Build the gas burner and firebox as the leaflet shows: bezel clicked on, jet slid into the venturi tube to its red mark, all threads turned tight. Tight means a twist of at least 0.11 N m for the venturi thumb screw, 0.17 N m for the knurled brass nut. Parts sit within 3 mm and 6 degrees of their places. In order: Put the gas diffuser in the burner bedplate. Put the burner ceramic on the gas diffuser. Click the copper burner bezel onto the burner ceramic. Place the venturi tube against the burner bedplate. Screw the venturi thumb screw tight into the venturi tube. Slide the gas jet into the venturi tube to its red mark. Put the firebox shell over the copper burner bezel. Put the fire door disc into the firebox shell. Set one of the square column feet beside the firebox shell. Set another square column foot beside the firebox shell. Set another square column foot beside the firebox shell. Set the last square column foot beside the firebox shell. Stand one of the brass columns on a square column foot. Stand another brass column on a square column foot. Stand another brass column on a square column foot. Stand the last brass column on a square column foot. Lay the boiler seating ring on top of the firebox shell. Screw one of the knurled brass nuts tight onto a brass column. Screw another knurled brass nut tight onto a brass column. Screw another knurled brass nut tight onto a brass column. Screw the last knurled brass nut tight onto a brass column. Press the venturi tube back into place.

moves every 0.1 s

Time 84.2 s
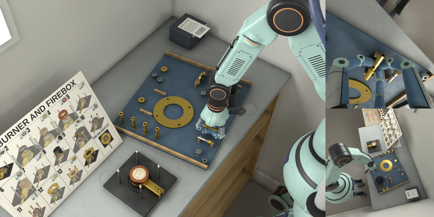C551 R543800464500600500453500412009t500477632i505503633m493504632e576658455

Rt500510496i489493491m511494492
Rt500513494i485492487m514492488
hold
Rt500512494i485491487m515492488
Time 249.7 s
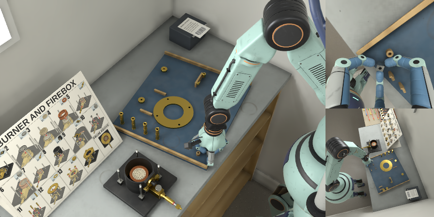C551 R539802443500600500507500600023t500481632i517510633m483510633e571659443

Rt500504500i496498500m505497500
Rt500504500i496498500m505497499
Ri496498500m505497499
Rt500504500i498499500m501500500
Rt500501499i497498498m503498498
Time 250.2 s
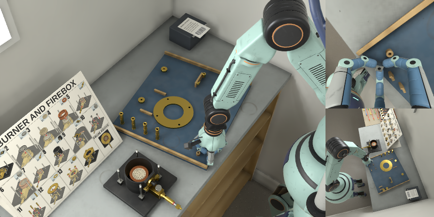C551 R539802443500600500507500600015t500485633i514508633m488507633e571659443

Rt500503497i494496495m506496495
Rt500505496i491494493m510494493
Ri491495494m509495494
hold
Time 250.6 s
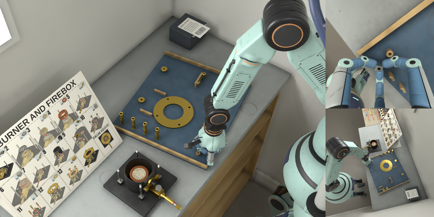C551 R539802443500600500507500600013t500485632i513507632m489506632e571659443

hold
R500498500
R500496500t500505496
R500490500
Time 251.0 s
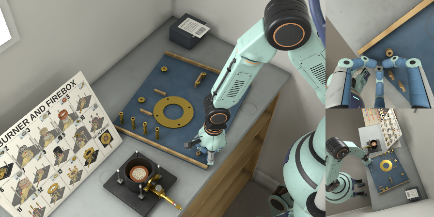C551 R539801443500600500507500600013t500484632i513507632m488506632e572658443

R500483500500501500500
R499472500500504500500
R497462500500508500500
R489453499500513500500
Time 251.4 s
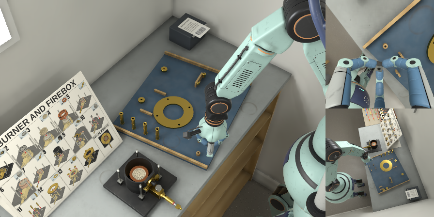C551 R538787443500600500516500599013t500484632i513507632m488506632e582651442

R480450497500518499500
R467455495500521499500
R455463493500522499500
R447477492499522499500
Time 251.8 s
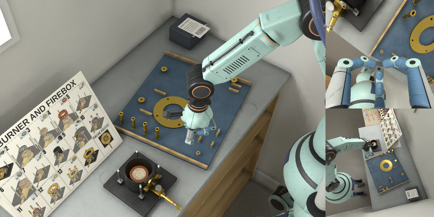C551 R522768440501600500546500589013t500484632i513507632m488506632e588648440

R442488492500523500500
R440496491500522500500
R441501490500521500500
R445504492500519501500
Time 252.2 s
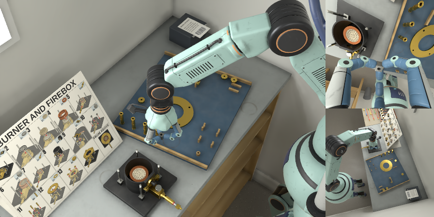C551 R496766436502600500573499569013t500484632i513507632m488506632e571658438

R452506493500515501500
R461509494500508501500
R469511495500503501500
R481511497
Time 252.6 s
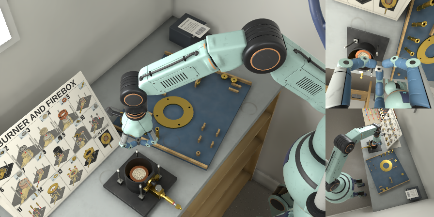C551 R480770434502600499580499560013t500484632i513507632m488506632e559671436

R491510499
R497505500
hold
hold
hold
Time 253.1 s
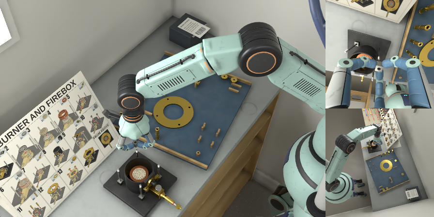C551 R479772433501600499580500560013t500484632i513507632m488506632e557673436

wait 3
R500501500
R501502499499501501500
R501503499499502501500
R500504499
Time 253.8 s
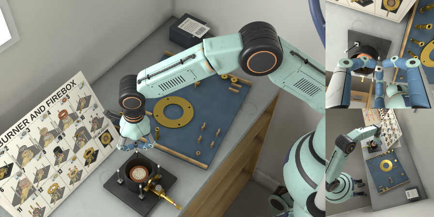C551 R479773433500600499581501559013t500484632i513507632m488506632e557673436

R500505500
R501505500
R501506500
R500506500500500501500
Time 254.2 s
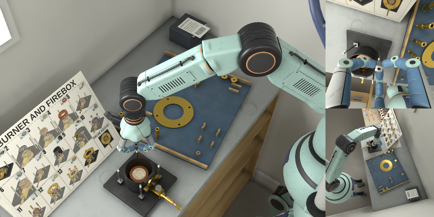C551 R479775433500600499581501559013t500484632i513507632m488506632e556674436

R500506500
R500505500
R500505500
R500505500
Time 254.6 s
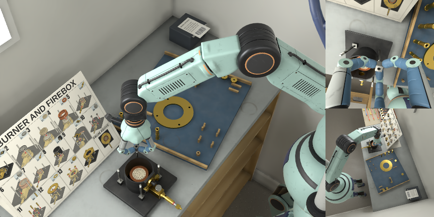C551 R479778433499600499581501559013t500484632i513507632m488506632e556674436

R500505500
R500506500
R500506500
R500506500
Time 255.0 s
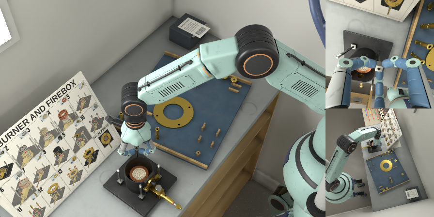C551 R479780433499600499581502559013t500484632i513507632m488506632e555676436

R500505500
R500505500
R500500500
hold
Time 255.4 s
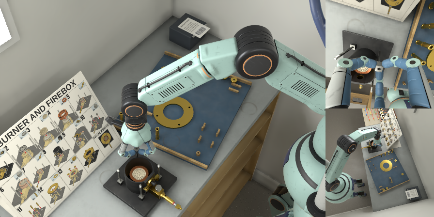C551 R479781433499600499581502559013t500484631i513507632m488506632e555676436

Ri492496496m508496495
hold
hold
hold
R499501499
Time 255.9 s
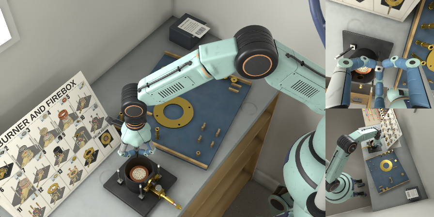C551 R479781433499600499581502559013t500484632i513507632m488506632e555676436

R498501498
R499502499
hold
R500502501
R501502501
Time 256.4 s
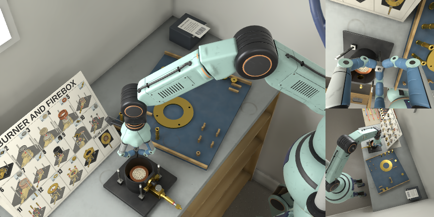C551 R479781433499600499581502559013t500484631i513507632m488506632e555676436

R501502501
R501502501
hold
R500502500
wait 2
R499501500
R499500500
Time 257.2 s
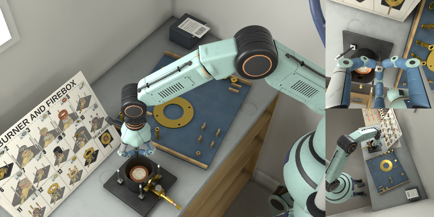C551 R479781433499600499581502559013t500484631i513507632m488506632e555676436

R500500500
hold
hold
R501501499
R501501498
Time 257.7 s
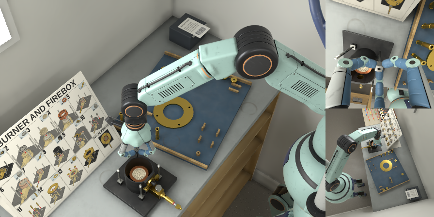C551 R479781433499600499581502559013t500484632i513507632m488506632e555676436

R500501499
R500501500t500504498i494496496m506497495
R499501501i495496496m506497496
R498501502t500503498m505497496
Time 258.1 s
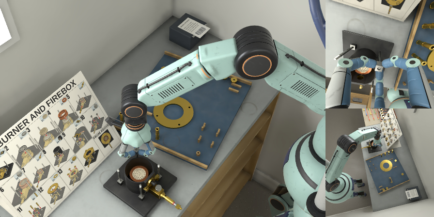C551 R479782433499600499581501559014t500484632i514507632m488506632e555676436

Ri495497497
R499500502t500504498m506497496
R499500501t500505497i494497496
R500500500i493496496m508496495
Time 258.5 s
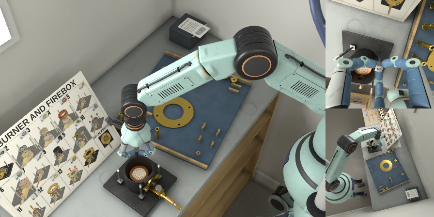C551 R479782433499600499581501559014t500484632i513507632m488506632e554676436

Rt500506497i493496495
Rm508496494
hold
hold
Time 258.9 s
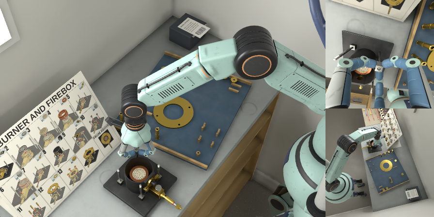C551 R479782433499600499581502559013t500484632i513507632m488506632e554676436

R500500499
R500502499
hold
hold
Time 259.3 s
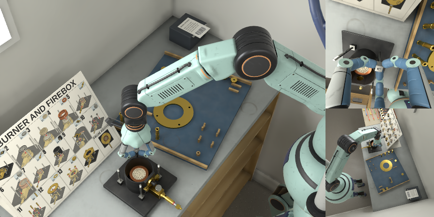C551 R479783433499600499581501559013t500484632i513507632m488506632e554677436

R500500500
hold
hold
hold
hold
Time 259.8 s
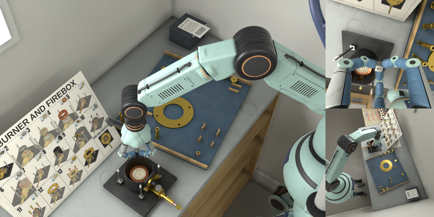C551 R479783433499600499581502559013t500484632i513507632m488506632e554677436

R500507500
R500513500
R500516500
R500518500
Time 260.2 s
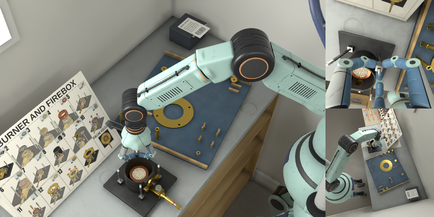C551 R479787433499600499581501559013t500485632i513507632m488507632e553679436

R500519499
R500518499
R501518500
R501518500t500503498i495497497m505496497
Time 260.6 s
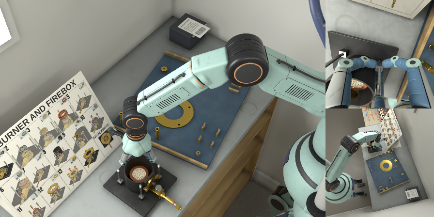C551 R479796433499600499581501559013t500485632i513507632m489507632e550683436

R500515500
R500511499
hold
R500501500t500503498i496498498m504498497
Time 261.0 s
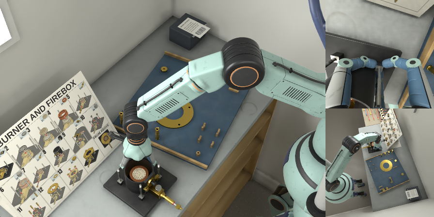C551 R479800433499600499581501559014t500484632i514507632m488506632e549685436

Rt500501499i499499499m501499499
Rt500499500i501500500m499501500
Rt500497500i503501500m497502500
Rt500497500i502501500
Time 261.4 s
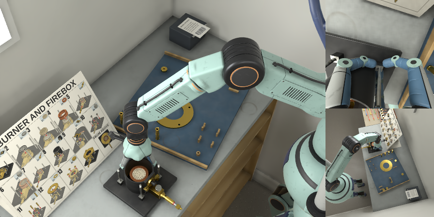C551 R479800433499600499581501559016t500483632i515508632m487507632e549686436

hold
Rm497502500
Ri500501500
hold
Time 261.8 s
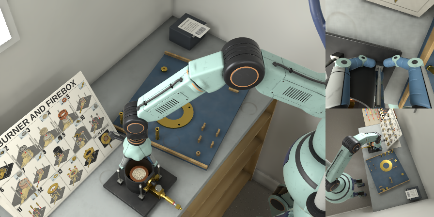C551 R479800433499600499581502559021t500481632i516508632m484509632e549686436

hold
R500492500i501501500
R500482500
R500470500
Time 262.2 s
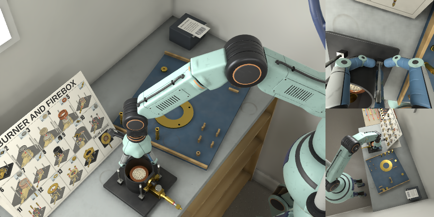C551 R479795433499600499581502559023t500481632i517510632m483509632e550683436

R500461500t500499500i501501500m499501500
R501450502
R505448507500502499500
R515463525500506499500
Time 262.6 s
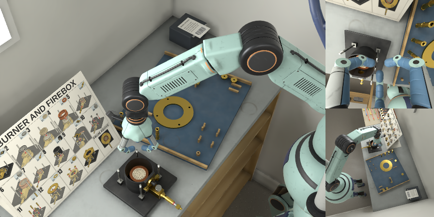C551 R481774435499600499582502557025t500480632i518510632m482510632e557673437

R525484543501509499500
R528498549501509499500
R526504545501508499500
R521511534501506499500
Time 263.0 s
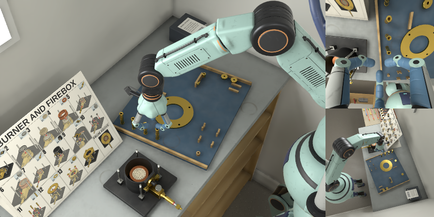C551 R492773455500600500589501546025t500480632i518510632m482510632e565665445

R514516523500504499500
R508516513
R503512506
R501506501
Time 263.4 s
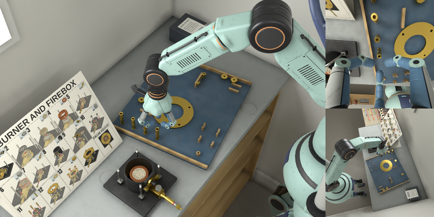C551 R496779460500600499590500543025t500480632i518510632m482510632e565666449

hold
hold
hold
hold
R498507500
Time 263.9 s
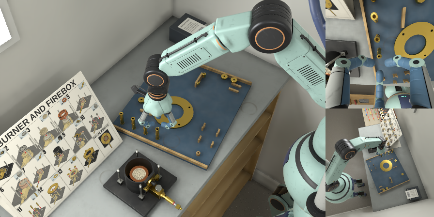C551 R496780460500600500590500543025t500480632i518510632m482510632e565666449

R497514499
R498520499
R499522499
R500518500
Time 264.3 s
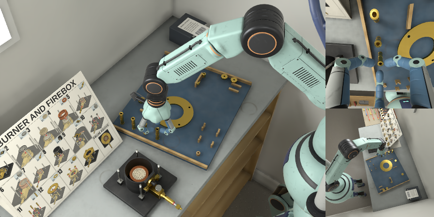C551 R495789460501600500590500543025t500480632i518510632m482510632e561670449

R500511500
R500505500
hold
hold
Rt500505500i496498500m504498500
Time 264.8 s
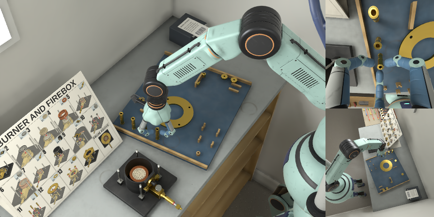C551 R495791460500600500590500543025t500480632i518510632m482510632e560672450

hold
Ri496497500m504498500
Rt500503500i496497500m504498500
Rt500503501i496497500m504498500
